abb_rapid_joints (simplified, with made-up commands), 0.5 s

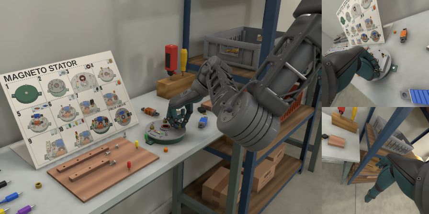R joints 77 31 -103 131 33 -91 103, 384 -29 169, 0 0 -100, 100 1 0, 96, tips 15 -12 123, 21 106 124, 4 106 125, -13 107 122. L joints -14 38 -3 115 -2 -95 91, 388 463 42, 1 2 -100, -23 -97 -2, 6, tips 15 -35 124, 24 -55 126, 6 -57 125, -10 -42 57. Torso joints 468. Base. Camera -501 780 529, 88 -25 -41, -27 -96 1
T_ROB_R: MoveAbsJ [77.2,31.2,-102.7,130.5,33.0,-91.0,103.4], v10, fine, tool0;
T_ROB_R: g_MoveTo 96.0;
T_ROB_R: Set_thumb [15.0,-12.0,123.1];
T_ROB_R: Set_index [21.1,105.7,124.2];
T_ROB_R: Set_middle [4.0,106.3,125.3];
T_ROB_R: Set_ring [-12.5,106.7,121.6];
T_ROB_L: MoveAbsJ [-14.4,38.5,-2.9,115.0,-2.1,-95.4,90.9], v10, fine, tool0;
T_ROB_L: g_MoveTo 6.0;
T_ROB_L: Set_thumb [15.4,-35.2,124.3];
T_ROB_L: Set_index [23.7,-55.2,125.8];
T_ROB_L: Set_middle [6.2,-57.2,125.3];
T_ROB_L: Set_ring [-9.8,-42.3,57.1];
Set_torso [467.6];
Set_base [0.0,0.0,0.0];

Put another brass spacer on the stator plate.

T_ROB_L: g_MoveTo 17.2;
T_ROB_L: Set_thumb [15.5,-28.2,124.5];
T_ROB_L: Set_index [24.7,-65.2,126.4];
T_ROB_L: Set_middle [6.2,-63.7,125.5];
T_ROB_L: Set_ring [-9.8,-41.5,57.9];
